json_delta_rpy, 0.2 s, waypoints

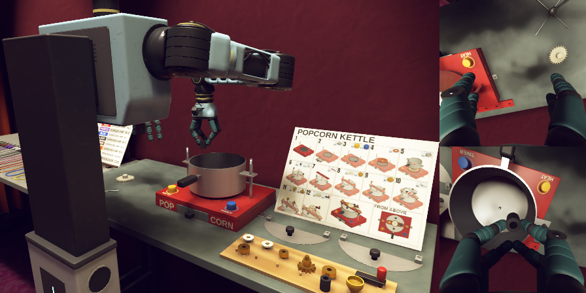R 403 -16 1044, -1 -1 -100, -25 97 -1, 16, tips 18 -15 131, 19 16 131, -19 6 127, -19 -7 128. L 347 220 1051, 0 0 -100, 26 97 0, 112, tips 18 66 131, 19 -66 131, -19 -66 131, -19 66 131. Base. Camera -460 -686 1301, 79 56 -25, 57 -82 -1

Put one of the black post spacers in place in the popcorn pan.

{"right": {"position": {"x": 12.5, "y": 69.7, "z": 8.4}, "rotation": {"roll": 0.7, "pitch": -0.1, "yaw": 20.5}, "grip": 0.01, "thumb": {"thumb_x": 0.0, "thumb_y": 9.0, "thumb_z": -3.0}, "index": {"index_x": 0.0, "index_y": -15.0, "index_z": -6.0}, "middle": {"middle_x": 0.0, "middle_y": -2.0, "middle_z": -0.9}, "ring": {"ring_x": 0.0, "ring_y": 2.8, "ring_z": -1.0}}, "left": {"position": {"x": -0.1, "y": 0.3, "z": 0.0}, "thumb": {"thumb_x": 0.0, "thumb_y": -0.8, "thumb_z": 0.6}, "index": {"index_x": 0.0, "index_y": -0.2, "index_z": 0.6}, "middle": {"middle_x": 0.0, "middle_y": -0.2, "middle_z": 0.6}, "ring": {"ring_x": 0.0, "ring_y": -0.1, "ring_z": 0.5}}, "base": {"forward": -0.2, "left": -0.1, "turn_left": 0.0}}
